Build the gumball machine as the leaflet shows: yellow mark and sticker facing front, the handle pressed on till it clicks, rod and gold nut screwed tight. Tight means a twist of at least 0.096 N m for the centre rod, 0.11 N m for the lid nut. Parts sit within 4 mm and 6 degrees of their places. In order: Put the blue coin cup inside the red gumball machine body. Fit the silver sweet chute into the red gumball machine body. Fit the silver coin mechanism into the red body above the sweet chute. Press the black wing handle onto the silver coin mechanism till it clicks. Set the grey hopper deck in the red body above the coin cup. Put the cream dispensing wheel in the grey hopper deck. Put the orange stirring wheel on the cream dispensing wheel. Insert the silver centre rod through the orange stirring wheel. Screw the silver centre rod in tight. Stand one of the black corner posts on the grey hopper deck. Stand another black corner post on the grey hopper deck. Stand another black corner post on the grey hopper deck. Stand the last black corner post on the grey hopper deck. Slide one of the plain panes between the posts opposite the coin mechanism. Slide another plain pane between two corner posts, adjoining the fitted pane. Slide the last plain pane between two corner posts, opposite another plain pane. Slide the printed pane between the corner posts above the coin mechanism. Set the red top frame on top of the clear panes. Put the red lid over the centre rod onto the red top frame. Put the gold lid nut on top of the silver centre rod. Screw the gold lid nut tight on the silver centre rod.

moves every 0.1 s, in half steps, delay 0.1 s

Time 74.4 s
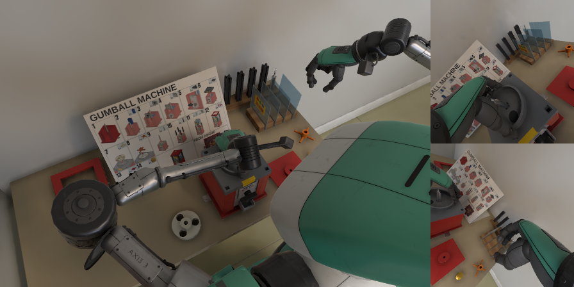C556 R576650403499600501418498558023t515528624i524566626m506565625r490540566l479539560e666630351 L517683364502600501525500403096t514512623i521397625m504401625r487406621l472405607e450620297

R500502503t500497500i500503500m500503500 Lt502474505i499510503m500509501
R499504504t500492500i500508500m500509500 Lt501491502i500504501m500503500
Rt500488500i500512500m500512500 Lt500501500i500499500m500499500r500499500
L500500500t500501499i500499500m500499500r500498500l500499499
Rm500505500 L500496500t500502499i500498499m500498500r500497500l500498499
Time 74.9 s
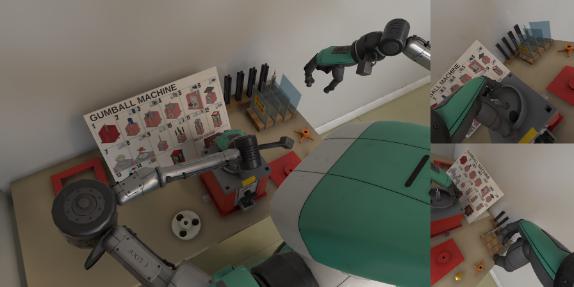C556 R575650404499600501418498558037t515521624i524573626m506573625r490540566l479539560e666630351 L517683364501600501525500403096t514514622i521396625m504401625r487406621l472405607e450620297

R500500497 L500488500t500501499i500497499m500498500r500497500l500497499
R490500490 L500470500t500503498i500495498m500496500r500496500l499494497
R475500480500498500500 L499450499t500502498m500494499r500494500l499493497e500472489
R452498463 L490430496t501500500i500498499m500492498r500490500l500492496e496464479
